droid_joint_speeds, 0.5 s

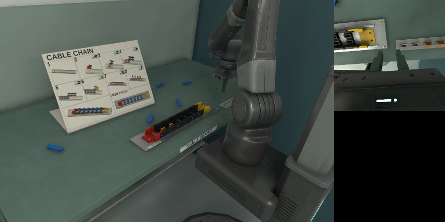R joints 26 26 111 1 43 -33, 345 -212 93, 0 1 -100, 10 -100 -1, 30. Torso joints 478. Base. Camera -262 686 593, 63 -59 -52, -65 -76 8

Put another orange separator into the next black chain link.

[0.43, 0.33, -0.40, 0.00, 0.06, -0.43, 0.73, 0.000, 0.000, 0.000, 0.000]
